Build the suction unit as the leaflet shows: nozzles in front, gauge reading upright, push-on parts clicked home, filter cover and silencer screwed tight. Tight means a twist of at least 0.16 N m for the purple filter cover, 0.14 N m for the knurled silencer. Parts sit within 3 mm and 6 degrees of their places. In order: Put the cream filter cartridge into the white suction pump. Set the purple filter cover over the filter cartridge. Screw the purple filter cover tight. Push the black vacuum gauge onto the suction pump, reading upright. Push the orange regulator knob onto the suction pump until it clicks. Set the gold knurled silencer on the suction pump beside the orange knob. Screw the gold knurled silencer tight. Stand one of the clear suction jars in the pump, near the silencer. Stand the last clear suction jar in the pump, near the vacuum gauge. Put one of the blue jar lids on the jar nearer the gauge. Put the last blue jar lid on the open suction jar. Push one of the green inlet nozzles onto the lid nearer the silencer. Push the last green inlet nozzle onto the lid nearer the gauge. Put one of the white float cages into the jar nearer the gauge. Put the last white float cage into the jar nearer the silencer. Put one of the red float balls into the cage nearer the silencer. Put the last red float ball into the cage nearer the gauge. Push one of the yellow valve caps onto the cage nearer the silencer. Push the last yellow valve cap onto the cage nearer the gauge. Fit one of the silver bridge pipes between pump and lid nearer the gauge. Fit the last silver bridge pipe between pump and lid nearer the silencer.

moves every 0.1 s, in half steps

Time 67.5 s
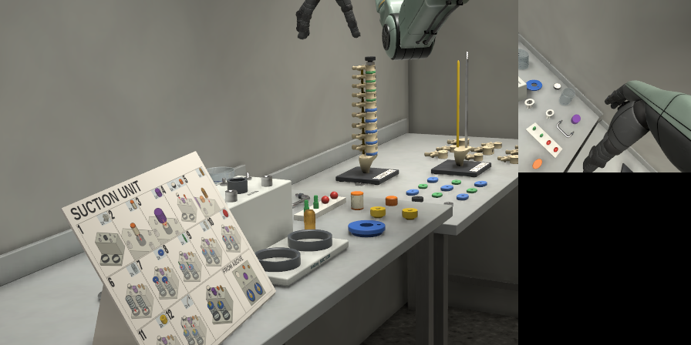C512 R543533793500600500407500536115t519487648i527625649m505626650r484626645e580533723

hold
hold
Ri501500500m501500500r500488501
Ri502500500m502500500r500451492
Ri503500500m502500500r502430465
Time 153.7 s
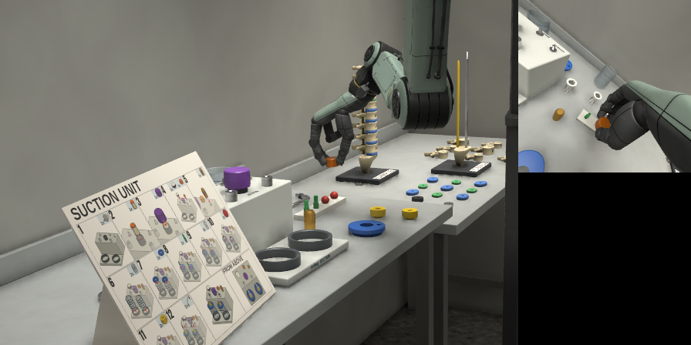C512 R540604751500600501413500549019t519538648i531575650m506577649r487551567e575560655

R413478435498470501500
R411478436498472501500
R410476435497472503500
R410476435497472503500
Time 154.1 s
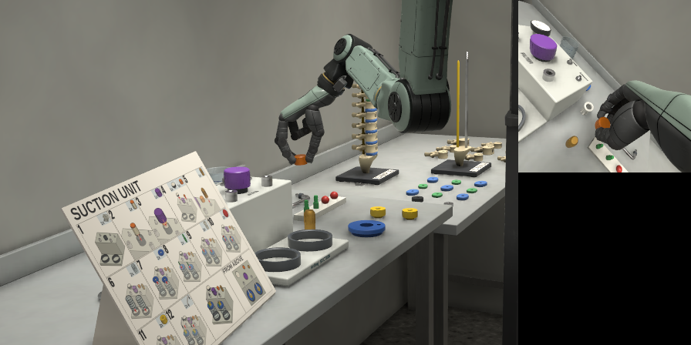C512 R518598735501600501404500526019t519538648i531575650m506577649r487551567e573560651

R412476434498470501500
R410476435498470501500
R411480436498472501500
R411480436498472501500
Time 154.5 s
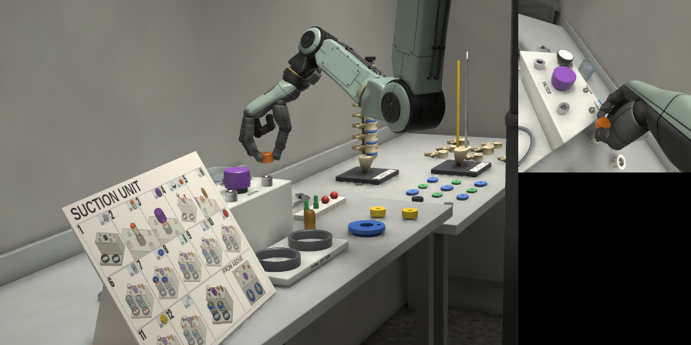C512 R499594721501600501400501505019t519538648i531575650m506577649r487551567e569560652

R411484436497472503500
R413492438497472503500
R426504447500474503500
R449516462500478503500
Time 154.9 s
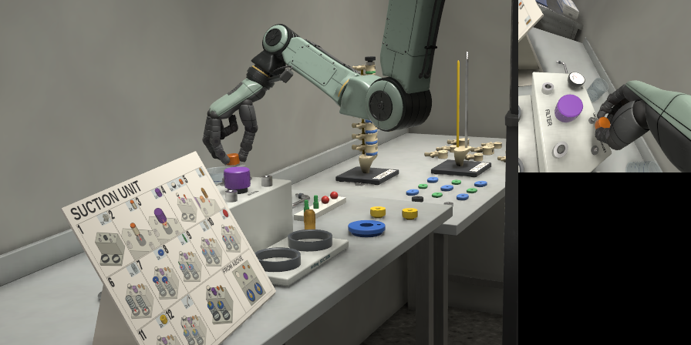C512 R481592708501600501401501484019t519538648i531575650m506577649r487551567e563559655

R472518479498486501500
R489510493
Rt505534486m501481492r499501500
Rt503527490i497484494m501484493r499501499
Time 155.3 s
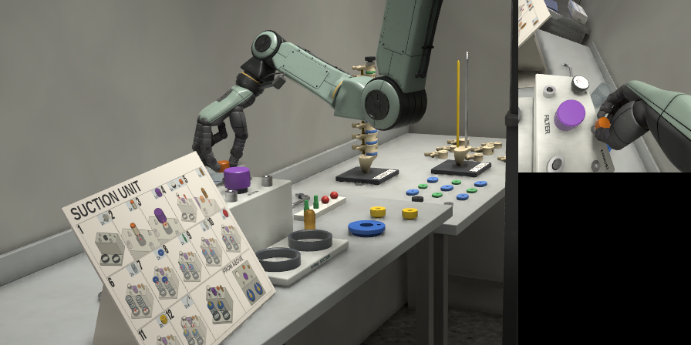C512 R478594705501600500403501478019t519538648i531575650m507577649r486551567e562559655

Rt503526491i497485495m501485494
R502502499500500503500
R502506499498500507500
R503510500498500507500
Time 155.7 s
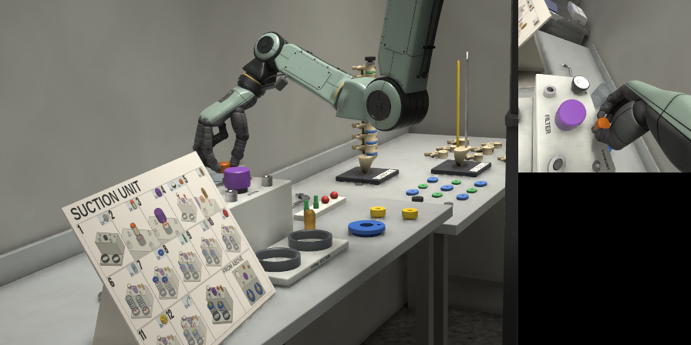C512 R478595705498600499403498478020t519537648i532574649m509577650r486552567e563559655

R503510500498500504500
R502510499
R500510500498500501500
R500510500t505528490m499486494r500500501
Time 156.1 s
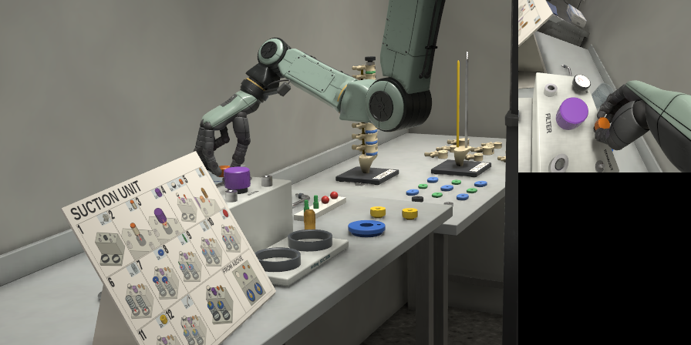C512 R478597705496600498403496478020t519537648i532574649m509577650r486552566e564559654

R500508500
R502510499
R502514499
R500516500
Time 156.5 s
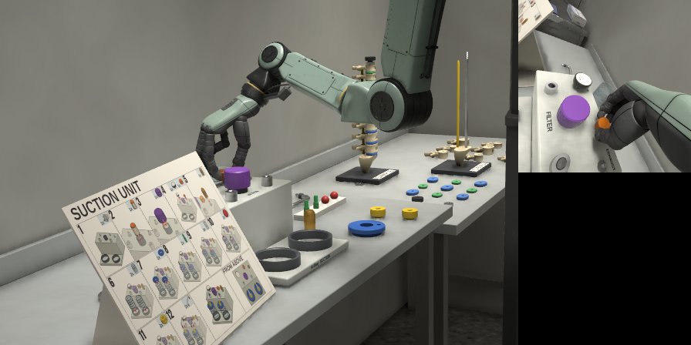C512 R478600705496600498403495478020t519537648i532574650m508577649r486552567e564559654

R500518500t505531488i496483494m499484493
R502516499t505535486i496481493m499482492
R502520499t506537484m499481492
R502528499t506538484i496479492
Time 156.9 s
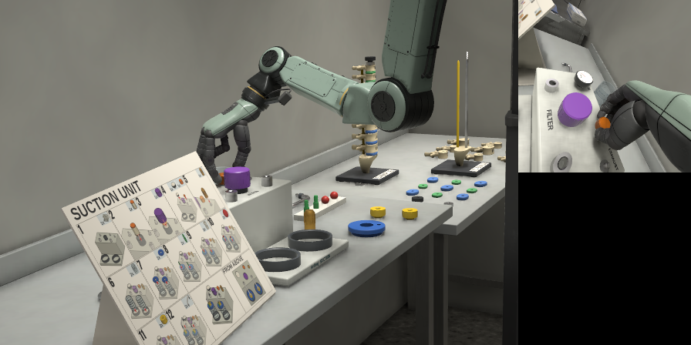C512 R478601705495600498403495478019t520538648i531574650m508576649r486552567e564559653

R500534500t505538483i497481493
R500536500
R500536500
R500532500
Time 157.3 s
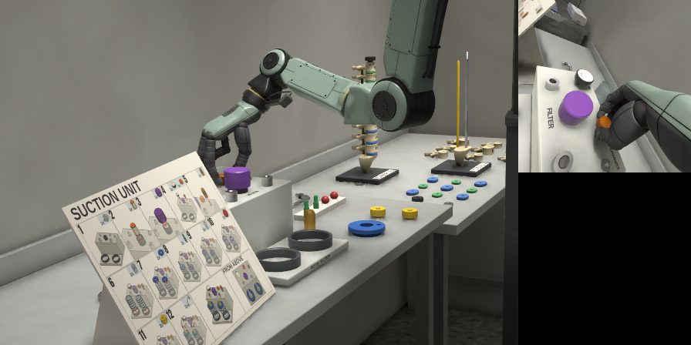C512 R478603705495600498403494478017t521539647i533574649m507576649r486552567e564559653

R499520498
R499510498
R498500501
R498496501
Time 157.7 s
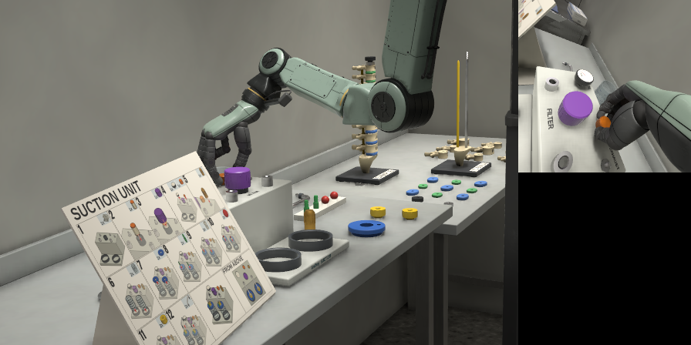C512 R478602705496600498403495478018t521538648i533574649m507577649r486552567e564559653

hold
hold
R498496501t502529489i496486495m500485494
R498494501t500510497i499495498m500495498
Rt500499500i501500500m500500499
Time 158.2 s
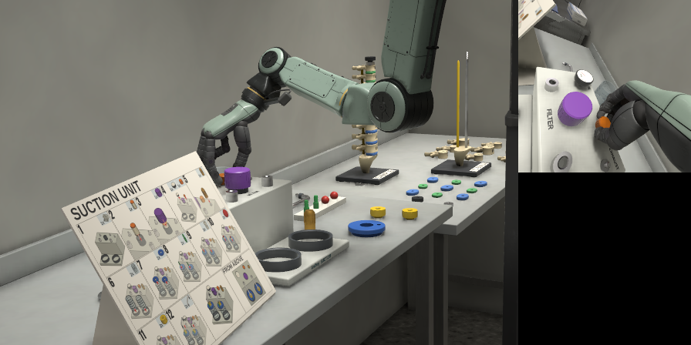C512 R478602705496600498403495478019t521538648i532574650m507577650r486552567e564559653

R500494500i500501500m500501500
R500492500
Rt500500499i499501500m500501500
R500496500t500498500i500502500m500503500
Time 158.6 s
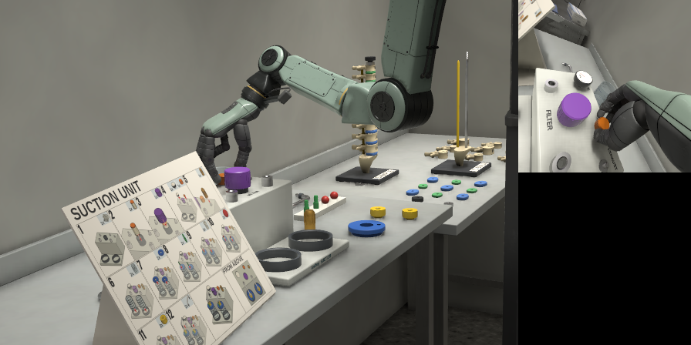C512 R478601705496600498403495478024t521535648i533577650m507579650r486552567e564559653

R500494500t499494500i499507500m500507500r500499503
R501478502t498493501i498508500r500499506
R505464503502498499500i498505500m501503500r501499506
R527462513t499498500m501499500r501499506
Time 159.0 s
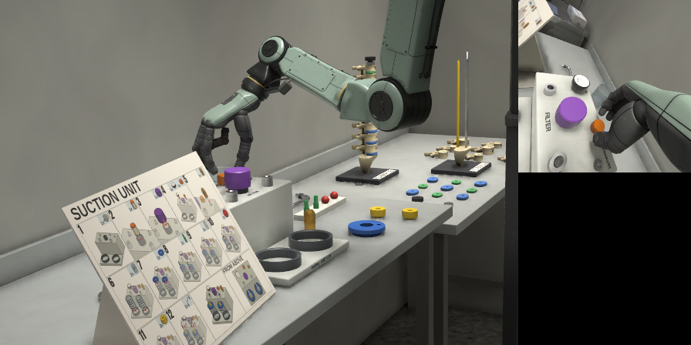C512 R479595706496600499403496477038t520528649i531584650m508585650r486550574e564559654

R550468528499496498500r500499505
R573482543499496498500r500498505
R587496552500496497500
R592508555500496497500
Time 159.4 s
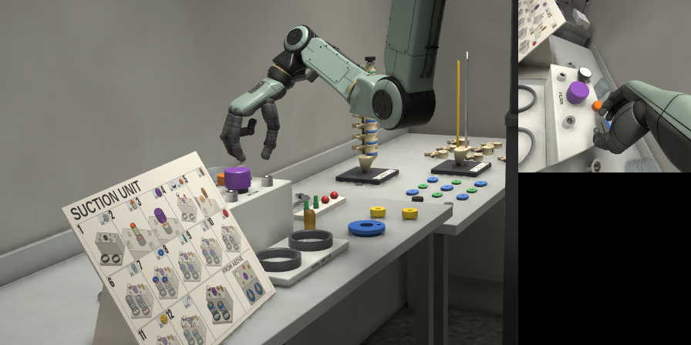C512 R496592715496600499403496474037t520528648i531584650m508584650r487548579e566559656

R592516555500496497500
R590526552502496496500
R585538551502496496500
R576558546500496497500
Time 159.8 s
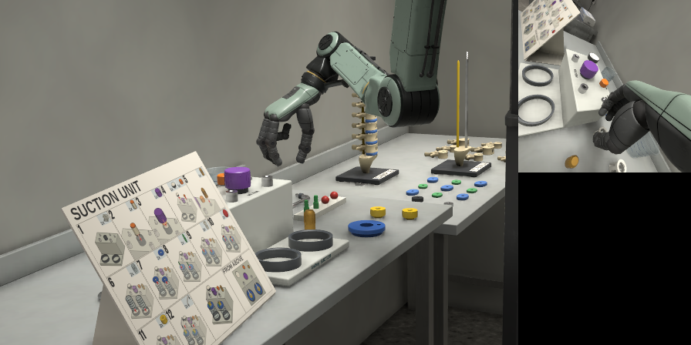C512 R513597725497600499404497472037t520528648i531584650m508584650r487548579e569558660

R564576538500496497500
R546588526502496496500
R530590517502496496500
R515576508
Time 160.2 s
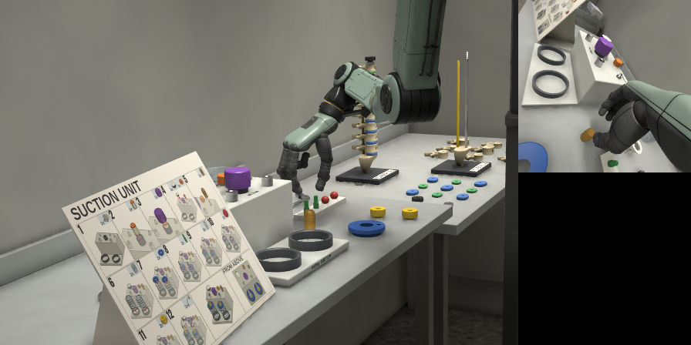C512 R524616732499600499405499469037t520528648i531584650m508584650r487548579e571558663

R505552503503498497500
R501526502
R500508500
hold
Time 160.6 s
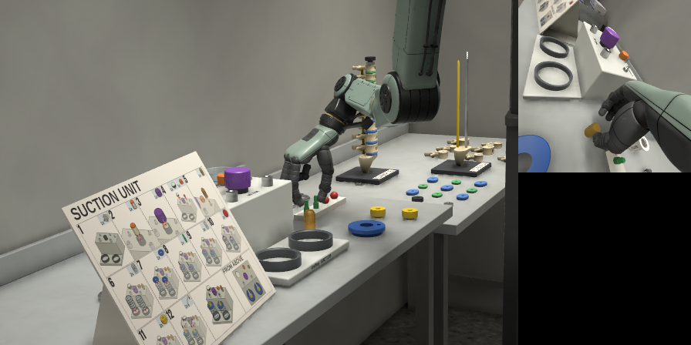C512 R525623732500600500405500468037t520528648i531584650m508584650r487548579e571558664

hold
hold
R500510500
R500522500
R500532500
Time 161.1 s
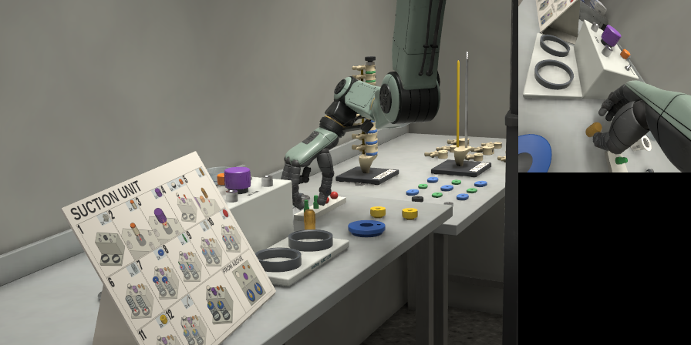C512 R525625732500600500405500468037t520528648i531584650m508584650r487548579e571558664

R500536500
R502532499
R500522500
R500510500
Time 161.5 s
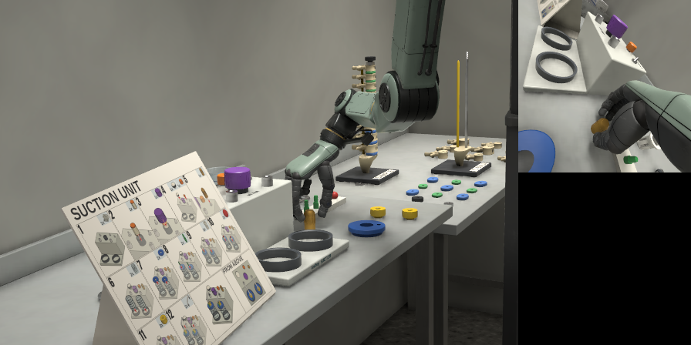C512 R525632732500600500405500468037t520528648i531584650m508584650r487548579e571557665

hold
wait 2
Ri500498500m500498500
Rt500504500i500495500m500495500
Ri500495500m500495500
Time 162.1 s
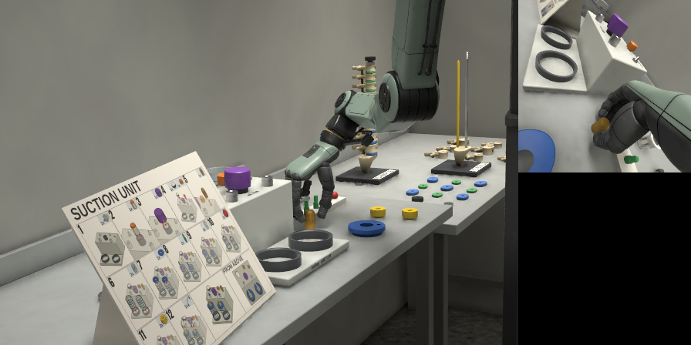C512 R525632732500600500405500468031t520530648i531581650m508580650r487548579e571557665

Ri500495500m500495500
Rt500503500i500495500m500495500
Rt500503500i500495500m500495500
Rt500503500i500495500m500495500
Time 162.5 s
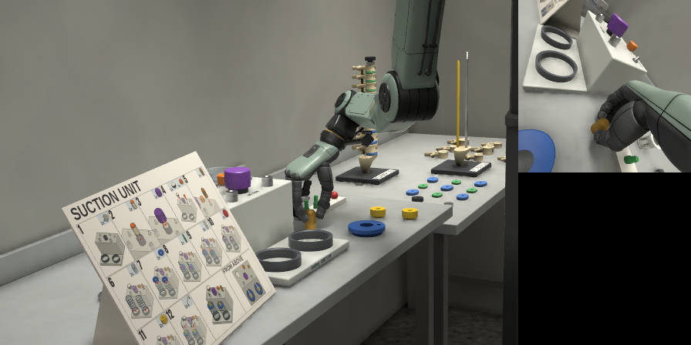C512 R525632732500600500405500468022t520534648i531574650m508575650r487548579e571557665

Rt499503500i500495500m500495500
Rt499499500i500494500m500500499
Rt500504499i499498499m500497499
Rt501515496i499495497m499493497r500501497
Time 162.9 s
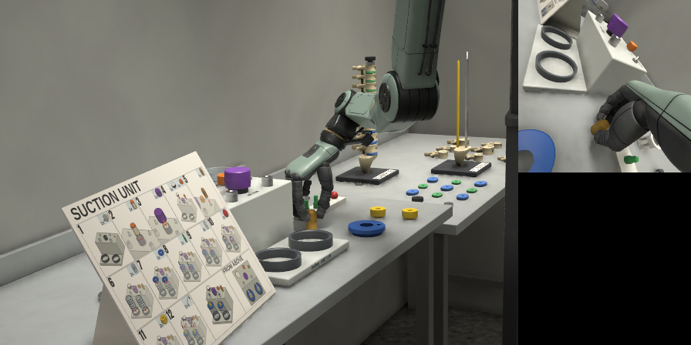C512 R525632732500600500405500468020t519533648i531571650m508572650r487548579e571557665

Rt502520495i499494497m499492497r500500496
R500496500i499493498
R500478500i498492498m500491497r500500497
R500454500i498491497m500491496r500500497
